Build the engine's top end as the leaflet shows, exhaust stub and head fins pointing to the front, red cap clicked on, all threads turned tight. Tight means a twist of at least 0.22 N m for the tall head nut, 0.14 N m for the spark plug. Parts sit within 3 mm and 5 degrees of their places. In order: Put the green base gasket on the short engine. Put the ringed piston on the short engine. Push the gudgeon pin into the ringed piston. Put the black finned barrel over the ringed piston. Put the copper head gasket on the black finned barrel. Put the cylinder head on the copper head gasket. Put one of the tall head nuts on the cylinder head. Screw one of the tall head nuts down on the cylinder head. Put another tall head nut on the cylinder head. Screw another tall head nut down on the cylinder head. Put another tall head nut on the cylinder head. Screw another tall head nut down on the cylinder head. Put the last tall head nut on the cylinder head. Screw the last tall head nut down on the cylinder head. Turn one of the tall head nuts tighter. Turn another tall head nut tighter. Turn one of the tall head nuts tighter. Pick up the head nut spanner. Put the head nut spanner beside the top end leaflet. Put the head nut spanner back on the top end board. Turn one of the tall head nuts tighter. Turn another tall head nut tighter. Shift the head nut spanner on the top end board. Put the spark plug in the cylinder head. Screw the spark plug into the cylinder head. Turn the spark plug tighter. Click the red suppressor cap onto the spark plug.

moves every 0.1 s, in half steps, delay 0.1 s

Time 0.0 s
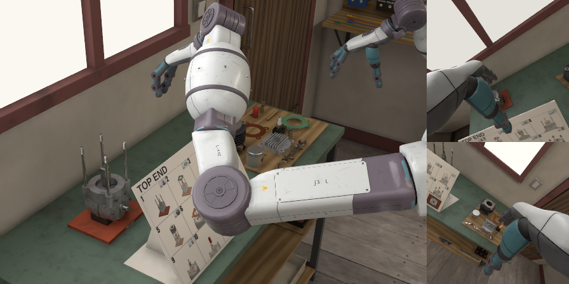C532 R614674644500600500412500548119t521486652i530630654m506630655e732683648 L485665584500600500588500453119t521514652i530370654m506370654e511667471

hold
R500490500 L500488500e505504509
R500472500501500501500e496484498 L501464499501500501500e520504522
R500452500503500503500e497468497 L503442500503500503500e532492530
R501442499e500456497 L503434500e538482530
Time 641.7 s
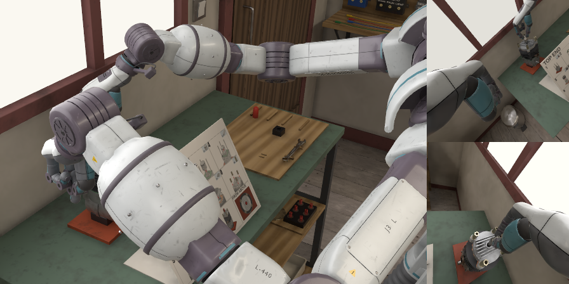C532 R431684573496600498403496475000t522546653i525571655m509556579e552663637 L437661463500600500567500426000t529445600i526439654m508445593e537657387

hold
hold
R500504500
R500508503
R500512503
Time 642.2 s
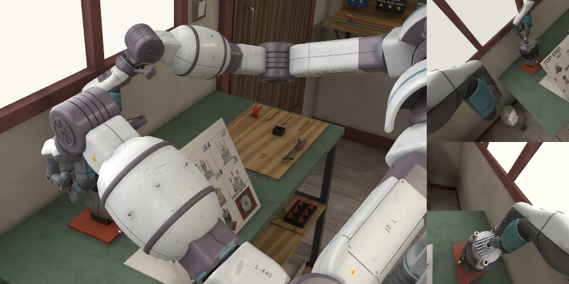C532 R431684574496600499403496475000t522546653i525571655m509556579e552663637 L437661463500600500567500426000t529445600i526439654m508445593e537657387

R499510501
R500508500
R500508500
R500510500
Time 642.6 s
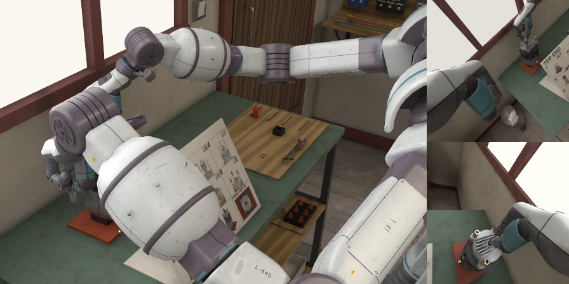C532 R431686574496600499403496475000t522546653i525571655m509556579e552664637 L437661463500600500567500426000t529445600i526439654m508445593e537657387

R500510500
R500500500
hold
hold
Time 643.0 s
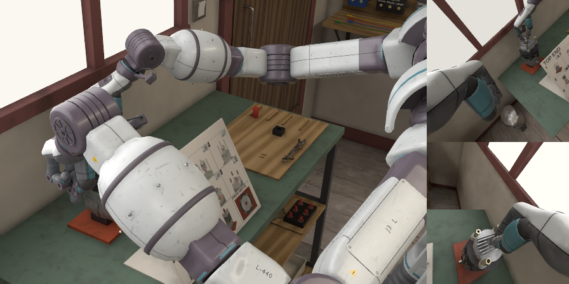C532 R431687574496600499403496475000t522546653i525571654m509556579e553665637 L437661462499600500567500426000t529445600i526439654m508445593e537657387

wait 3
Rt501510497
R497500503t501505499i501495499
Rt501500500i500501500
Rt500499500
hold
Rt499500500i500501500
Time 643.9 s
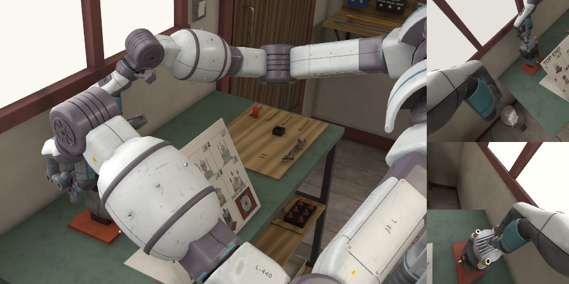C532 R431687574496600499403496475000t523544653i525572655m509556579e553664637 L437661463499600500567500426000t529445600i526439654m508445593e537657387

Rt500499500i500502500
Rt499495500i499506500m500500501
Rt499494499m500498505
Rm500499504
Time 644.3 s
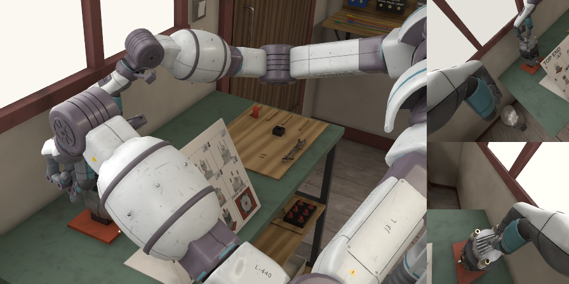C532 R430687574496600499403496475005t522541653i524576655m509556579e553665637 L437661463500600500567500426000t529445600i526439654m508445593e537657387

Rt499498500m500499509
Rm500501506
Rm500500504
Rm500500503
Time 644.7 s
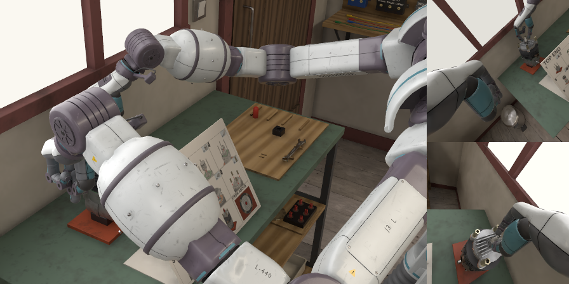C532 R430687574496600499403496475009t521537653i524578655m509555588e553665637 L437661463500600500567500426000t529445600i526439654m508445593e537657387

Rm500500503
Rt500501500m500500504
Rt500502500
Rt500505499i500496499m500500501
Rt500501500i500499500m500500501
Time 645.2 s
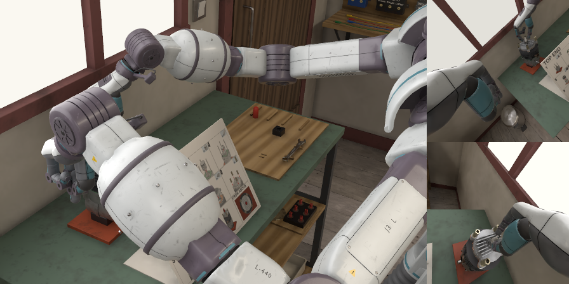C532 R430687574496600499403496475006t521539653i524578655m509554592e553665637 L437661463500600500567500426000t529445600i526439654m508445593e537657387

Rt500499500
R501506499
R501514499
R503518494
R502514489
